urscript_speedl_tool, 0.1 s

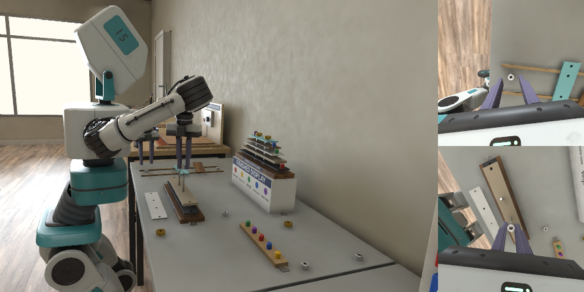R -126 308 1120, 0 100 0, 98 0 -19, 21. L -378 417 1559, 1 100 0, 83 -1 56, 45. Base. Camera 477, 1 20 98, 100 -4 0

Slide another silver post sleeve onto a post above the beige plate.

speedl(in_tool([-0.001, -0.003, 0.043, 0.00, 0.00, 0.00]), a=5) # right
rq_move(255) # right
speedl(in_tool([0.000, 0.000, 0.000, 0.00, 0.00, 0.00]), a=5) # left
rq_move(166) # left
set_base([0.000, 0.000, 0.00])
